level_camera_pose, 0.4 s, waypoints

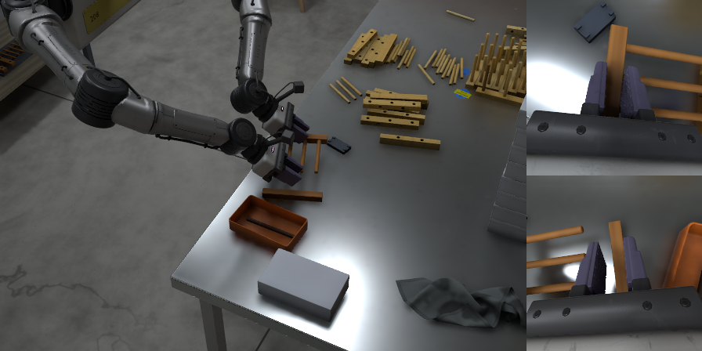R 36 1194 1227, 77 63 -10, -13 0 -99, 24. L 59 1206 1393, 76 65 -10, -13 0 -99, 19. Base. Camera 1276, -2 70 72, 100 3 0
R509798557577563490487500401024 L515802598576565490487500401019 B500500500

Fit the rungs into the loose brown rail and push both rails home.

R509804557577563491488500401038 L514805594576564489486500401000
